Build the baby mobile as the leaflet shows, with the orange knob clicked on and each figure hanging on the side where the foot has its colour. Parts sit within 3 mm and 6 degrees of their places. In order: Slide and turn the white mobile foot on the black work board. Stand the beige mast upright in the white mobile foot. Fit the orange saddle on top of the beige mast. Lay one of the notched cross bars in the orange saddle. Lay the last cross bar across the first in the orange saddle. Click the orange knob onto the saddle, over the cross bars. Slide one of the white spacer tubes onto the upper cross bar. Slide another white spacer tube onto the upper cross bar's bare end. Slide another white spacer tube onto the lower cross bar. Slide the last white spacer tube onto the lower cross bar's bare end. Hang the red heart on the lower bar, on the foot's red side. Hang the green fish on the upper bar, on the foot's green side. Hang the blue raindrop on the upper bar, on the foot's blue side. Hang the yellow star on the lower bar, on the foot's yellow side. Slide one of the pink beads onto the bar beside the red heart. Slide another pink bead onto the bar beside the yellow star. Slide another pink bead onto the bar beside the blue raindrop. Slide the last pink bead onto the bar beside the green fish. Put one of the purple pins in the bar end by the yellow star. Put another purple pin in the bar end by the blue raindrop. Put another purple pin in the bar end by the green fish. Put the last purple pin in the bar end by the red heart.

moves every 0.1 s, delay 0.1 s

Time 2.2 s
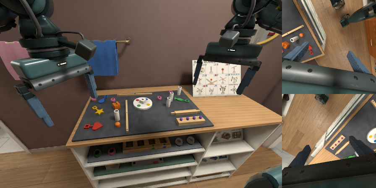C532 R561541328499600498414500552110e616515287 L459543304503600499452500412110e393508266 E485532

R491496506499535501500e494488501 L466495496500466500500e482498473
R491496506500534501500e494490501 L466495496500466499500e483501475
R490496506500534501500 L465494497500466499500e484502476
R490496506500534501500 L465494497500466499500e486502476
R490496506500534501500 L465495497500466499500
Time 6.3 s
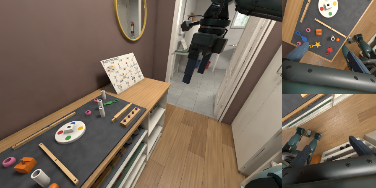C532 R546535337494600506571500571110e606502290 L407535300502600508597500474110e375511234 E485532

hold
hold
hold
hold
E502500
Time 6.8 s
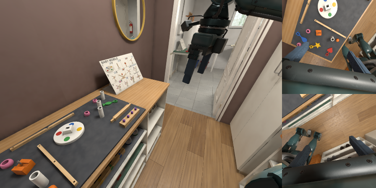C532 R546535337494600506571500571110e606502290 L407535300502600508597500474110e375511234 E485532

E518502
E547504
E581508
E608510
E621511
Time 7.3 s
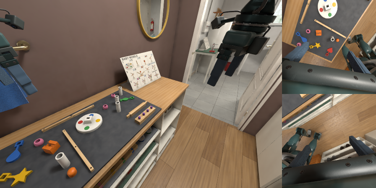C533 R569535325495600507585500553110e617502265 L425534319504600508588500453110e379511262 E498533

E615510
E591508
E556505
hold
hold
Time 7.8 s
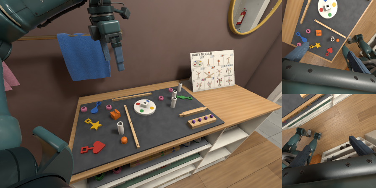C536 R607534279500600509600500505110e620501204 L479534345507600505554500416110e411510318 E527536

hold
hold
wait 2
L504509506501505499500
L509519512502510497460
L513530519502515495460
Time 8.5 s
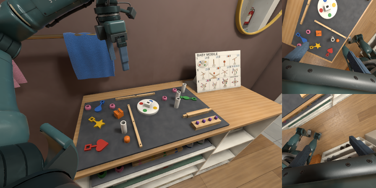C536 R608534277500600509600500503110e620501202 L482535346508600505550500413110e412511320 E528536

L516538524502519494460
L518542527503521493460
L520543527502522492500
L520544527501523492500e506516509
L520544527501523492500
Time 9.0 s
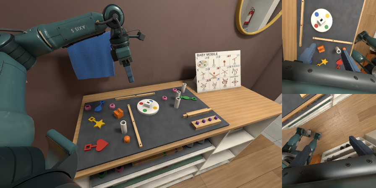C536 R608534277500600509600500503110e620501202 L491555359521598503517499401069e414520325 E528536

L520544526501523492500
L519544526500522492500
L518542525499521492500
L517538522498520493500
L514531517498517494500
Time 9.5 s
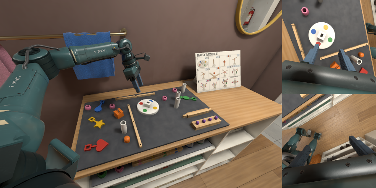C536 R608534277500600509600500503110e620501202 L502579373535593490474499403056e423531332 E528536

L509522512499511496500
L505510507500505498500
L502502502
L500500500
hold
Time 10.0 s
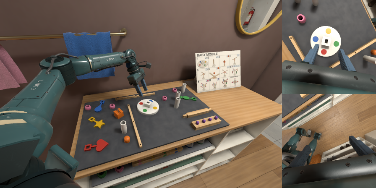C536 R608534277500600509600500503110e620501202 L506589379538591482457500410056e432537336 E528536

L500502500500500500500
L503510500
L507520501
L509526501500501500500
L509529500
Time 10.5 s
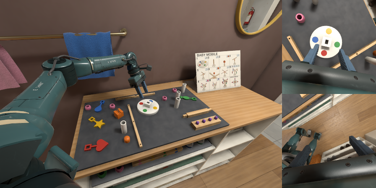C536 R608534277500600509600500503110e620501202 L508594379538591482457500410056e434538336 E528536

L510528499500500499500
L510526498
L509522497500500500500e509506502
L507518496
L504508498
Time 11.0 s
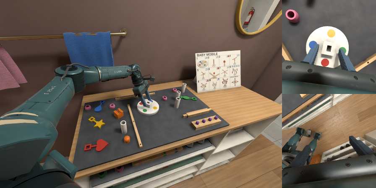C536 R608533277500600509600500503110e620501202 L513608378538590481456500410056e439544337 E528536

hold
hold
L500500500500500500460
L500500500500500500460
L500500500500500500460
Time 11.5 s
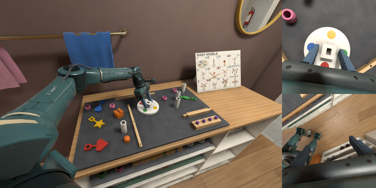C536 R608533277500600509600500503110e619501202 L514610378538590481456500410052e439545337 E528536

L500500500500500500460
L500500499499500500464
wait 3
L499498499
L500496499
L500494499
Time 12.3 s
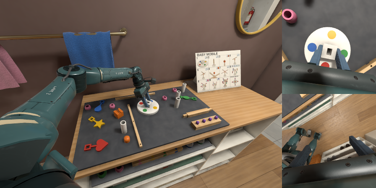C536 R608533277500600508600500503110e619501201 L514610378538590481456500410036e439545337 E528536

L500491499
L500489499
L500487500
L501488501501500499500
hold
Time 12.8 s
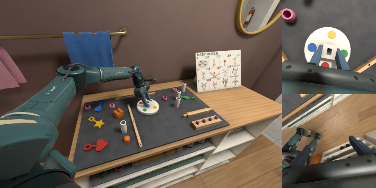C536 R608533277500600508600500503110e619501201 L514609377538591481456499410036e439544337 E528536

L499488501
L499488501
hold
L500495498500499499500
L502495495500494499500
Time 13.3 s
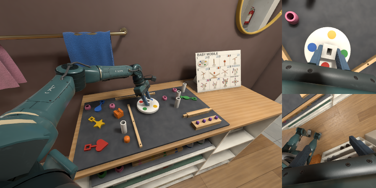C536 R608533277500600508600500503110e619501201 L514607378538591481457500410036e439543337 E528536

L503494491500489499500
L504493488500486499500
L505493487500485499500
L505494486500485499500
L505494486500485499500
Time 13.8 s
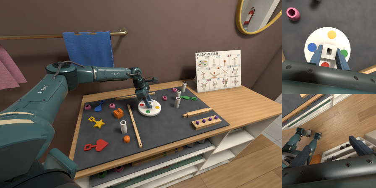C536 R608533277500600508600500503110e619501201 L516607372542590491479500402036e433542335 E528536

L505493487499485499500
L505493487499485499500
L505494487500485499500e497490499
L505494487500485499500e498489499
L505493486500485499500e499489499
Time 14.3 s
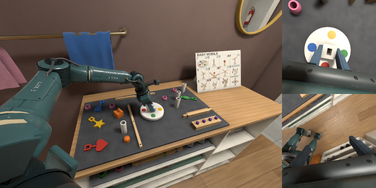C536 R608533277500600508600500503110e619501201 L519608365543590503509499400036e429538334 E528536

L505493486500485499500
L505494487500485499500
L504494487500485500500
L505494486500485500500
L505494486500484499500
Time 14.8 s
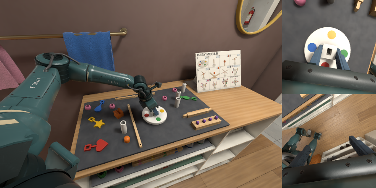C536 R608534277500600508600500503110e619501201 L522608359540590514535499406036e430534334 E528536

L505494486500484499500
L504495486500484499500
L504494486500485499500
L504494486500485499500
L505494486500485499500e516496502
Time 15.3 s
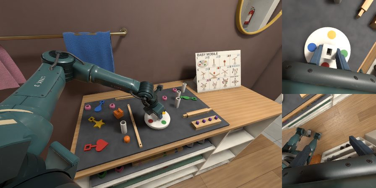C536 R608533277500600508600500503110e619501201 L525607351533590527564499423036e434532335 E528536

L505495486500485499500e519497502
L505495485500484499500e520499502
L504495486500485499500e518500502
L504495487501486500500e518501502
L504495488501487500500e518500501
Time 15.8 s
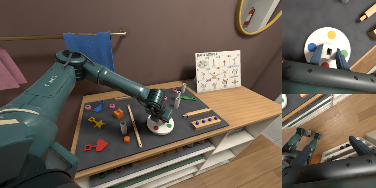C536 R608534277500600508600500503110e620501201 L527608344524590535584499445036e443533337 E528536

L503498490500491499500e513501500
L501499495500496499500e505502500
L499501498e502500500
Re500501500 L499502499e503501500
L499499499501500500500e502498499
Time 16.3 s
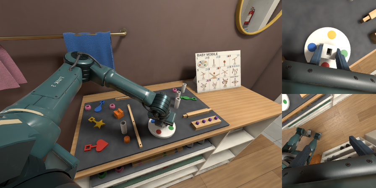C536 R608534277500600508600500503110e620501201 L528610341519591538590499456036e449534338 E528536

hold
hold
hold
hold
hold
L500500500500499500520
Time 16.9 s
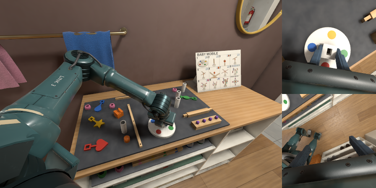C536 R608533277500600508600500503110e619501201 L528610341519590538590499456036e450533338 E528536

hold
L499498498
hold
hold
hold
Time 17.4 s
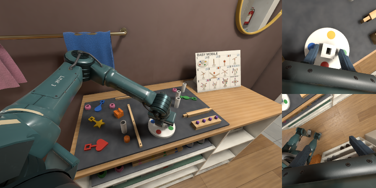C536 R608533277500600509600500503110e619501202 L529610341519590538590499456056e450533338 E528536

hold
hold
hold
L498490496
L496479491
L495474489
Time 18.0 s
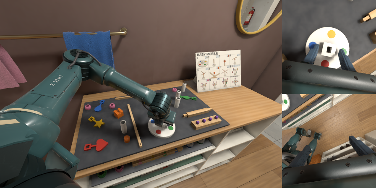C536 R608533277500600509600500503110e619501202 L528608341519590538590499457056e449532338 E528536

L497474490500501500500
L503480495501503500500
L511487500501505499500
L522492508502510499500
L533495514503514499486e516498501
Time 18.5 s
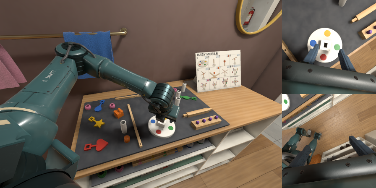C536 R608533277500600509600500503110e619501202 L530596337522590538587499451056e448527337 E528536

L544498520504518497500e521501501
L551500525505520496500e524506501
L553503527506521495500e524512501
L553505528506521493500e524515500
L553509528506521492500e526520499
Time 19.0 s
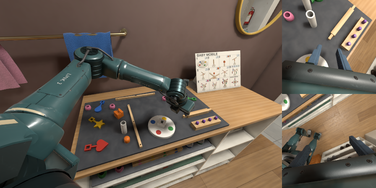C536 R608534277500600509600500503110e620501202 L556597350541584534564500423042e459530337 E528536

L553512527506520491500e528522497
L551514524506518491500
L547514521505517491500
L538511516503513493500
L527509512502509495500
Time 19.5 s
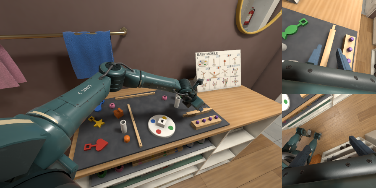C536 R608533277500600509600500503110e619501202 L583602363564573523535500406042e475541335 E528536

L514505506501505497500
hold
hold
hold
L507507501500500499500
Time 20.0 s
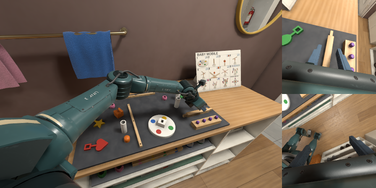C536 R608533277500600509600500503110e619501202 L589604365568571520529500404042e481548333 E528536

L514514502
L518518503499500500500
L518517504
L515516503
L511512503
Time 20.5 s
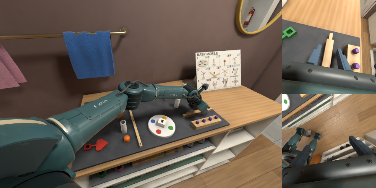C536 R608533277500600509600500503110e619501202 L596611366568571519528498404042e491555327 E528536

L506507502
hold
hold
L500500500
L500500500500500500460
L500500500500500500460
